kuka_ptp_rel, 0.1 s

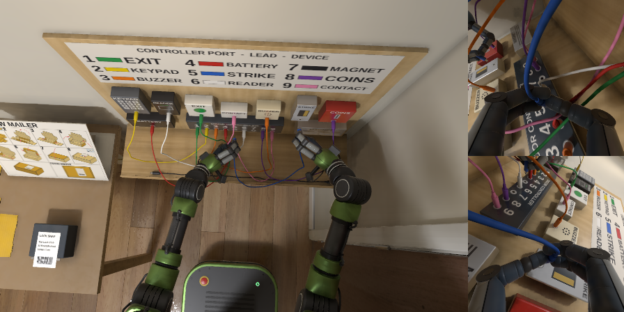R joints 14 13 97 32 -66 -80, 696 -190 260, 66 75 -7, -37 40 84, 0, tips 0 -6 126, 12 4 127, -12 12 131. L joints -12 11 76 16 -32 -61, 696 -8 123, 68 -73 -3, 38 39 -84, 0, tips 0 7 127, 12 -2 127, -12 -12 131. Torso joints 691. Base. Camera 394 -37 1268, 22 3 -98, 5 -100 -2

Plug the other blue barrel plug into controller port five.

; hold
